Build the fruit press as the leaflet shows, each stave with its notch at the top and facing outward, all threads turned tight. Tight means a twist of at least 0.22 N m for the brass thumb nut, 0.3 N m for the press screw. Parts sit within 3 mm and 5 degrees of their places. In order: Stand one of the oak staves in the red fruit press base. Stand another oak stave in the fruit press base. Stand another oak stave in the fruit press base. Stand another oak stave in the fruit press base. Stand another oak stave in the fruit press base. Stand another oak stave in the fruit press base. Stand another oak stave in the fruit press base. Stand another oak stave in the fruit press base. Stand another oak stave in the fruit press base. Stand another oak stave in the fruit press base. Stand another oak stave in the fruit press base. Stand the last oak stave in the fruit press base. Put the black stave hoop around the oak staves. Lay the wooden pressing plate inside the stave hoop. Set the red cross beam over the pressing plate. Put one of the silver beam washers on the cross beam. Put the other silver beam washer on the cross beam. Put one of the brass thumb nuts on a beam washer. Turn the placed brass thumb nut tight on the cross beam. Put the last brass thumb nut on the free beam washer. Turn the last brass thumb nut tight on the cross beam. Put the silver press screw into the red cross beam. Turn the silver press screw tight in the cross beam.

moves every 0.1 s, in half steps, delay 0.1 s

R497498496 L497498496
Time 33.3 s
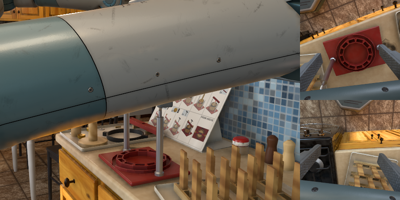C511 R498529403500600500467500594128e535496335 L468543523500600500467500594128e383470520

B501502501
B502509503
B505518506
B507527508
B509535511
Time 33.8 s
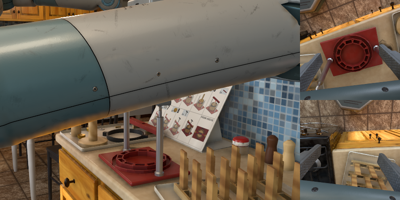C511 R496529413500600500465500594128e534496345 L464543532500600500465500594128e380470526

B511542514
B513549516
R498498498 B514554517
B514558519
B515561520
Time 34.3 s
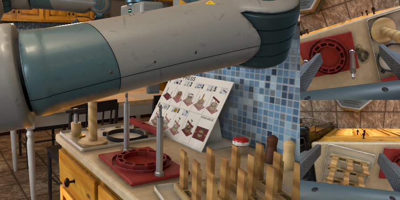C511 R491529445500600500460500591128e532496380 L452543562500600500459500591128e367470552

B515563520
B516563520
L499496496 B515562521
B515560520
B514556518
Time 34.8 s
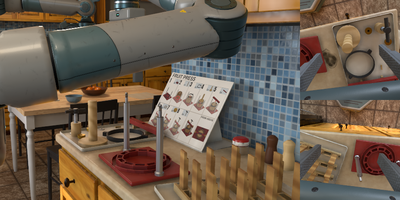C511 R480529486500600500453500588128e527496424 L432543600500600500453500588128e348470583

B513550516
B511544515
B510538512
B508530510
B506521507
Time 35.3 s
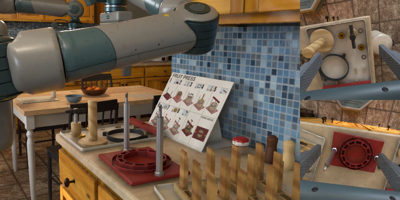C511 R471529513500600500449500586128e521496453 L418543624500600500448500586128e335470604

B503512504
hold
hold
hold
hold
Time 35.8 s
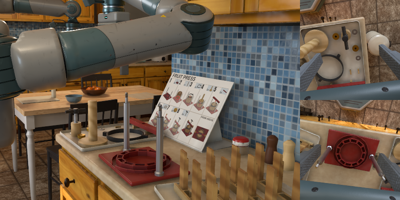C511 R470529515500600500448500585128e520496457 L416542626500600500448500585128e333470606

hold
hold
hold
hold
hold
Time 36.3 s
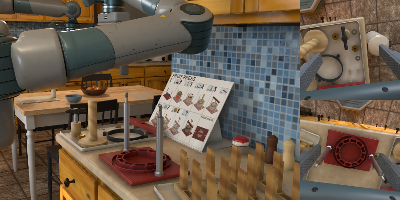C511 R470529516500600500448500585128e520496457 L416543627500600500448500585128e333470606

hold
hold
hold
hold
hold
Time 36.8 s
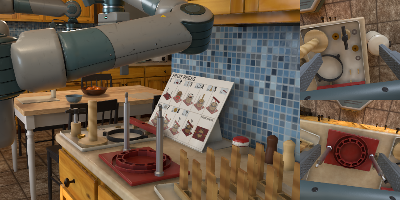C511 R470529516500600500448500585128e520496457 L416543627500600500448500585128e333470606

L497496496500498500500
L493494497
L490494500500494498500
L486494500500492498500
L482494503500490498500e487504498
L480494503500490498500e485502496
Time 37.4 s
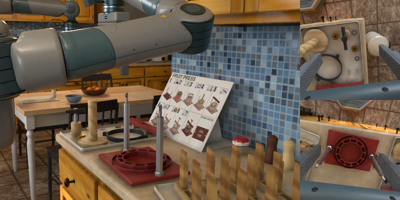C511 R470529516500600500448500585128e520496457 L414543628501600499445501583128e331471606

L478494502500488498500e481504495
L476494502499486496500e477506494
L472494503499484496500e473510495
L470494503499484496500e471512495
L468496503497482496500e471516495
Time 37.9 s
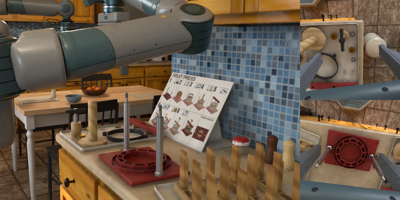C511 R470529516500600500448500585128e520496457 L409542629503600499437503578128e325473605

L468496503497482494500e469518495
L468498501495480495500e467522496
L467498500495478495500e467524496
L469502497495478495500e467526496
L471504497495478493500e467530496
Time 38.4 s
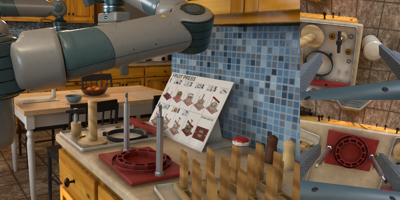C511 R470529516500600500448500585128e520496457 L403542630508600497427508568128e318478604

L471506497493478493500e467532496
L473508495493476493500
L476508492491476493500
L480510489491476493500
L485512486490478491500e476550502
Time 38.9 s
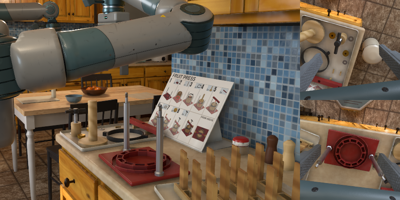C511 R470529516500600500448500585128e520496457 L399544630514599493418515555128e311485603

L489514484488478492500e478554504
L495516483488480492500e485556507
L499516482489480494500e489556508
L504516479487482494500e491560510
L510516476487482494500e498560513
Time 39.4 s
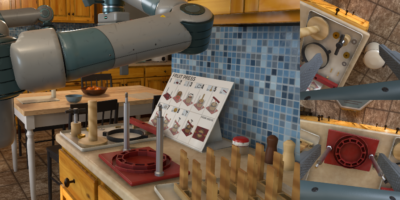C511 R470529516500600500448500585128e520497457 L398548627521597487412524540128e306495603

L516514475487484494500e502560514
L522514472487484494500e509564517
L527512471487486494500e513564518
L533508470487488494500e522558521
L537506469489490496500e528554524
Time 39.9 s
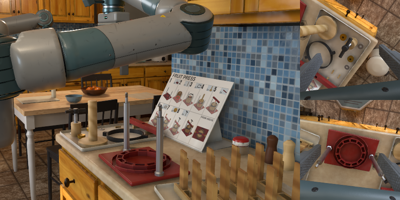C511 R470529516500600500448500585128e520497457 L403550622526595481409531529128e307506605

L539502469489490498500e533550525
L543500466489492498500e537548524
L545496466491492497500e541542523
Re496502503 L547492466492494499500e545536525
L549488465494494499500e549532524
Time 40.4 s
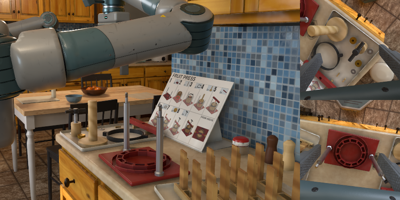C511 R470529516500600500448500585128e520496457 L410551617529593477408534522128e313514610

L550484463494494501500e553526527
Re500502500 L552480463e557516525
L550480463496496503500e557510525
Re498500502 L547478464498498502500e557502523
L544478462501498504500e559496522
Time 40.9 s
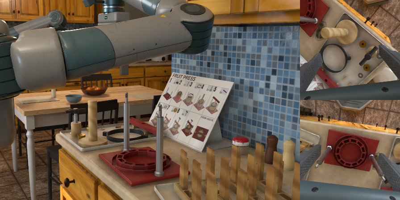C511 R470529516500600500448500585128e520496457 L421547610528593475407533518128e323517614

Re498500502 L540480463501500506500e558490520
Re498502502 L538480463503502508500e560486520
L534482464504502510500e560480516
L533482466506502509500e562478516
L529482467508504511500e559474514
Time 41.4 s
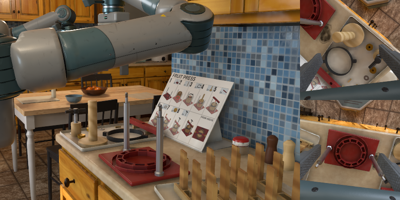C511 R470529516500600500448500585128e520496457 L428544604523594477406528519128e334514618

L523484470508504513500e557472513
L520484472510504512500e552464509
L518484475510502512500e552462507
L514484477512502512500e543458505
L511482480512502512500e547462504
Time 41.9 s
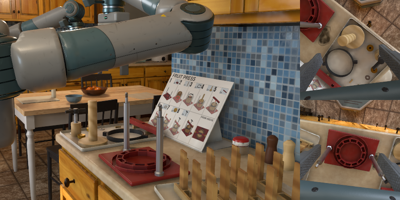C511 R470529516500600500448500585128e520496457 L432542599514598483404517523128e344508619

L509482482512502512500e539458501
L507482485512502512500e539464501
L504484487512500510500e534462498
L502482489512500510500e532466499
L502484489512500508500e526466498
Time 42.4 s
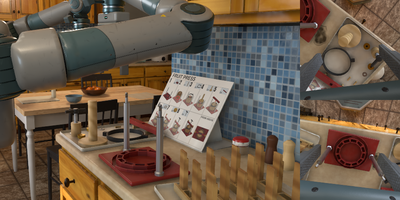C511 R470529516500600500448500585128e520496457 L434539597507599490403509524128e351500619

L501484492512500508500e522464496
L499484494511498506500
L499484494509498507500
R499498496 L499486494507498505500
L499490496507498505500e516482497
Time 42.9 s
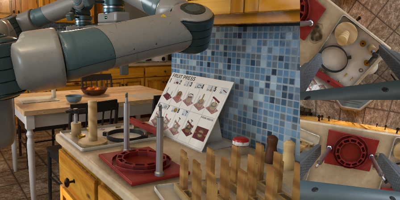C511 R470529516500600500448500585128e520496457 L434536596502600497403503524128e354495619

L499490496e511480496
L497492496505500503500
hold
hold
hold
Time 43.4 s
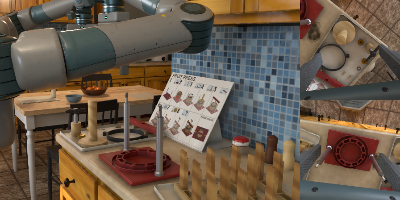C511 R470529516500600500448500585128e520496457 L434535596500600500403500524128e355492618

hold
hold
L499496496
L499494492
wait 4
R523518480500522500460e516492461 L505522507502532500460
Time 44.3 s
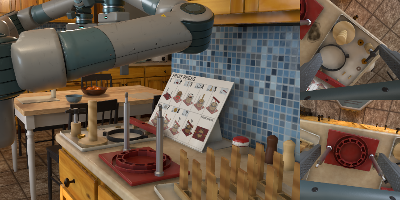C511 R470529516500600500448500585128e520496457 L433535596500600500403500524128e355492618

R548538459500546500460e530474414 L512546520502566500460
R581556437500572500460e539450361 L517568530500596500460
R600564420502590500460e533434336 L522576535500608500460
R613564412502600500460e530456332 L521578539500614500470
R618562407502604500487e526486341 L521580541502618500500
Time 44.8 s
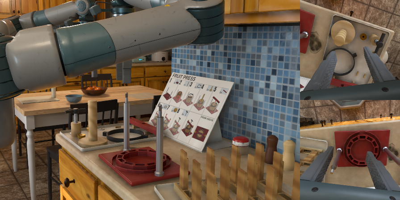C511 R484539506500600500490500600048e526487433 L437547601500600499431500572046e356498620

R620562408502604502500 L520580543502620500500
R621564410500604500500 L522580545502620500500
R621572412500606500500 L522580543502618500500
R615580415500606500500 L523580541502618500500e513530504
R606594421500606500500 L521582539502618500500
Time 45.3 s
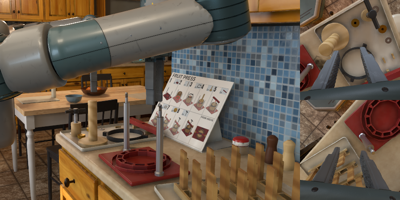C511 R508553489500600500558500581046e529493407 L441563610499600500504500600046e358506621

R591606430500602498500e503558412 L523582539502620500500
R568614446500594498500e504566438 L523582537500620500500
R545608464500580498500e504564465 L521584537500620500500
R523580480500556498500 L521584537500618498500
L521584537500618498500
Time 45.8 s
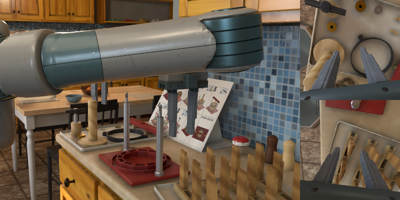C511 R521572479500600500593500537046e530505394 L445578617499600500569501572046e361511621

L520586533502618498500
L517588528502618498500
L512586520502616498500e522532500
L509580515500606498500
L506558509502576500500
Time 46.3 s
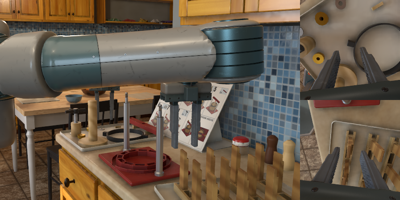C511 R522575479500600500596500529046e530507394 L449597623499600500600501495046e365518621

hold
hold
hold
L497498496500502498500
hold
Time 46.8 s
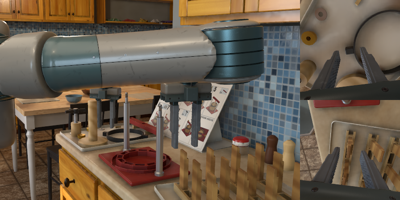C511 R522575479500600500596500529046e530507394 L450601624499600501597501476046e365519621

hold
L500498498
hold
R499498496
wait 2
R499530494500502500500
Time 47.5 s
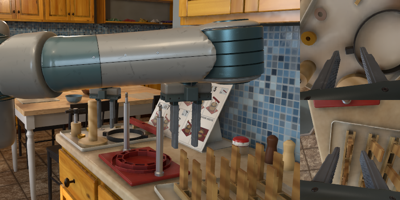C511 R522575479500600500596500529046e530507394 L450601624500600500597500476046e365519621

R499558494
R499566492
R499550494500502500460
R499528496500502500460
R500512498502502500460
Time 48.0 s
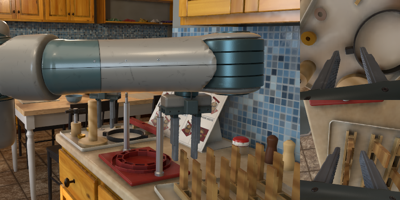C511 R522585478500600500596500528013e531512394 L450601624500600500597500476046e365519621

R500504498502500500487
R498500498
R498476498
R498446500
R497416509500498500500
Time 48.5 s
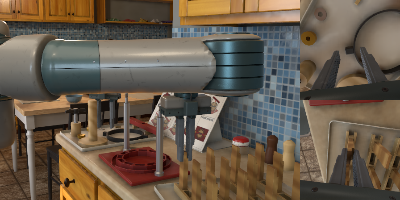C511 R522581478500600500596500528013e530511393 L450601624500600500597500476046e365520621

R494400523e500442533
R488400559500494500500
R484406594500490500500
R477422628500488500500
R472438647500488500500
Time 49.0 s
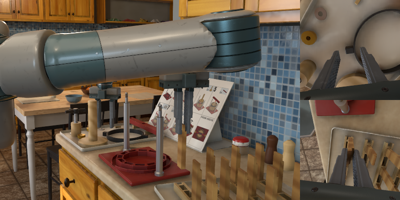C511 R520563493500600500595500532013e531501406 L450601624500600500597500476046e365520621

R466456658500488500500
R463470661502486500500
R456492660502486500500e472494665
R454514658502486500500e463504663
R455546650502488498500
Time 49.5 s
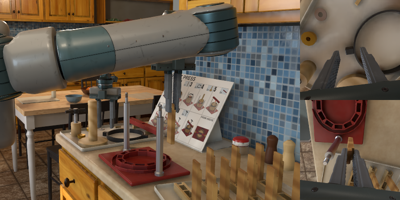C511 R513560522499600499592501540013e527497438 L449601624500600500597500476046e365519621

R458572635502488498500
R467588605502490498500
R478586575504492499500
R489564540
hold
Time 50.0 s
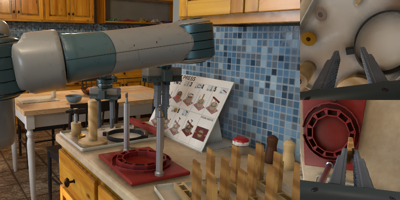C511 R507575543500600499589501546013e521505458 L450601624500600500597500476046e365519621

hold
hold
hold
hold
R501500494
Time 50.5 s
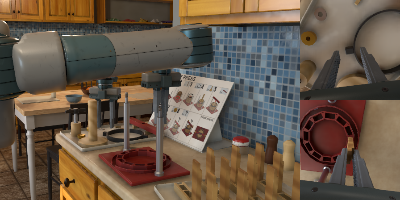C511 R507576544500600500589500546013e521506459 L449601624500600500597500476046e365519621

R503502491
R505504491
R503506493
R501512496
R499518496
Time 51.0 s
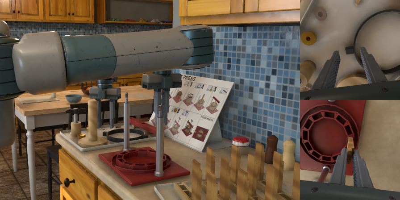C511 R508577543500600500589500546013e521507458 L449601624500600500597500476046e365519621

R499526496
R499530496
R499524496
hold
hold
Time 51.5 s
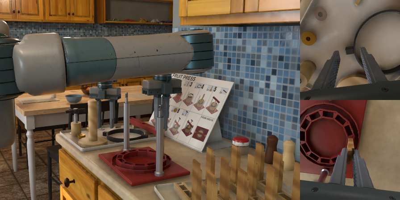C511 R508582543500600500589500546013e521510458 L449601624500600500597500476046e365519621

hold
R499504496500500500517
hold
hold
hold
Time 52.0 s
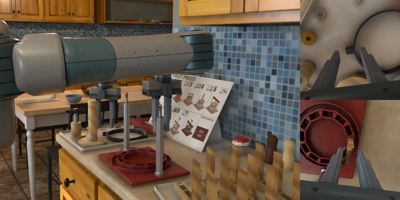C511 R508583543500600500589500546030e521510458 L450601624500600500597500476046e365519621

R497492496
R497462496
R499430494500500500516
R509402480
R519392456500502500500
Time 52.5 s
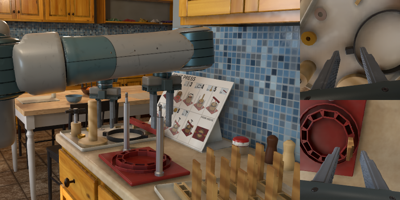C511 R508573541500600500589500546046e521506457 L449601624500600500597500476046e365519621

R533396421500506500500
R544408391500512500500
R552432365500516500500
R551456349498516500500
R548484342498516500500e531494351
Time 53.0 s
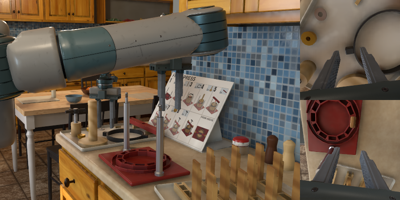C511 R516559522500600501592499540046e527497437 L450601624500600500597500476046e365519621

R541504337498518500500e525504348
R535522336498516500500e518516345
R530532334498514500500e509522342
R526542333
R524546334
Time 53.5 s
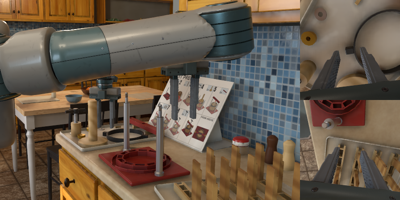C511 R524563488501600500595499530046e531499406 L449601624500600500597500476046e365519621

R521552336
R520554342
R515556362
R511552387
R506538426
